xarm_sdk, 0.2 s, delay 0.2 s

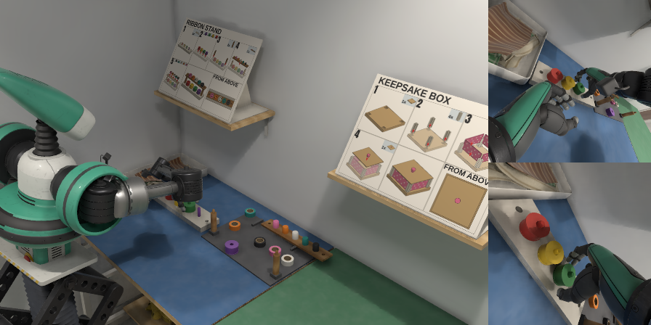R 577 -8 50, 4 -31 -95, 99 14 -1, 59, tips 15 10 124, 24 84 126, 7 83 125, -10 40 66, -21 39 59. L 460 106 90, -6 -97 -24, -96 -1 26, 22, tips 15 -28 124, 21 -66 126, 4 -66 125, -13 -66 122, -27 -68 109. Base. Camera -641 -1279 1165, 68 56 -47, 64 -77 1
right.set_servo_cartesian([577.2, -8.2, 49.7, -179.5, 18.0, 98.4])
right.set_gripper_position(522)
right.move_thumb(15.4, 9.6, 124.4)
right.move_index(24.1, 83.8, 125.6)
right.move_middle(6.5, 83.4, 125.5)
right.move_ring(-10.1, 39.9, 65.8)
right.move_little(-21.1, 39.3, 59.2)
left.set_servo_cartesian([460.1, 106.2, 89.7, 132.5, -69.0, -44.1])
left.set_gripper_position(196)
left.move_thumb(15.0, -28.4, 123.9)
left.move_index(21.0, -65.5, 125.8)
left.move_middle(4.0, -65.6, 125.0)
left.move_ring(-12.7, -66.0, 121.7)
left.move_little(-27.3, -67.9, 109.2)
base.move(0.0, 0.0, 0.0)

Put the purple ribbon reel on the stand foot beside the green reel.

right.set_servo_cartesian([570.3, -47.3, 111.1, -178.6, 15.4, 95.7])
right.set_gripper_position(544)
right.move_index(24.1, 85.5, 125.6)
right.move_middle(6.5, 85.1, 125.5)
right.move_ring(-10.2, 39.8, 65.7)
right.move_little(-20.8, 39.3, 59.2)
left.set_servo_cartesian([460.0, 106.1, 90.0, 132.6, -69.0, -44.2])
left.set_gripper_position(197)
left.move_index(21.2, -65.3, 125.2)
left.move_middle(3.9, -66.4, 125.4)
left.move_little(-27.2, -68.1, 109.3)
base.move(-0.2, 0.1, 0.0)
